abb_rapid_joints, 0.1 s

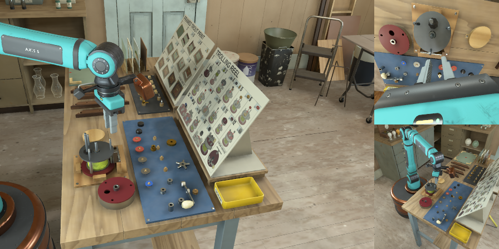R joints 44 -1 97 0 84 -44, 483 -413 140, 0 0 -100, 1 100 0, 25. Camera 113 -1252 742, 53 65 -54, 80 -60 6
MoveAbsJ [44.3,-0.7,96.5,-0.1,84.2,-43.9], vmax, fine, tool0;
g_MoveTo 25.1;

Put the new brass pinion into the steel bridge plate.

MoveAbsJ [41.1,4.2,94.5,-0.1,81.5,-32.7], vmax, fine, tool0;
